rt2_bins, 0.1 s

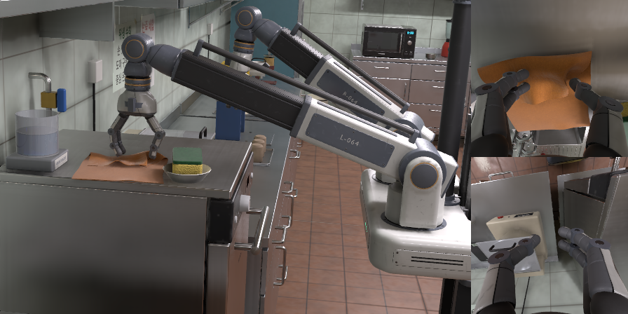R 530 -266 1253, 12 -1 -99, 8 100 0, 28, tips 0 -23 146, 12 22 147, -12 22 147. L 709 168 1199, 1 0 -100, -99 11 -1, 63, tips 0 40 145, 12 -40 147, -12 -39 146. Camera 293 1806 1632, 11 -96 -25, -99 -12 4

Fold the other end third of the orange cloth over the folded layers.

0 128 128 128 128 128 128 199 128 128 128 128 128 128 128 128 128 128 128 126 128 128 128 127 128 128 128 128 128 128 128 128 128
